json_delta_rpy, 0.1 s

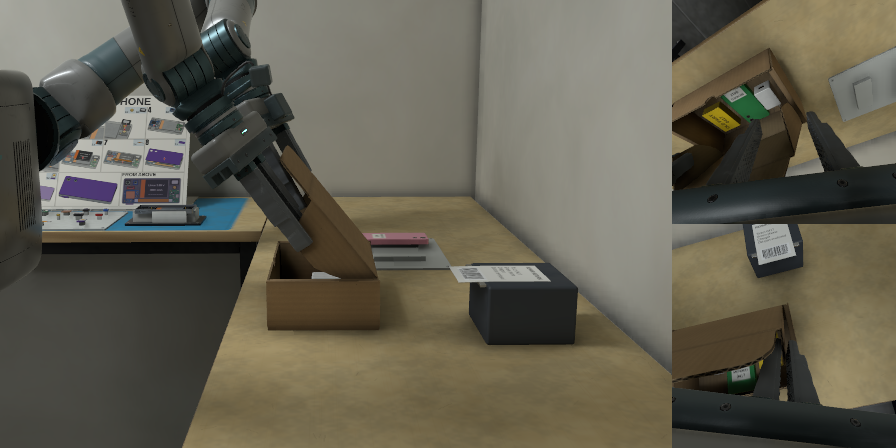R 535 -53 121, 58 3 -81, -25 -94 -22, 8. L 523 143 138, 49 -9 -87, 28 96 6, 62. Base. Camera 619 -1018 335, -4 98 -20, 100 4 0

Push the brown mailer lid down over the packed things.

{"right": {"grip": 0.07}, "left": {"position": {"x": 0.2, "y": 2.7, "z": 5.1}, "rotation": {"roll": 1.6, "pitch": 1.4, "yaw": -6.7}}}
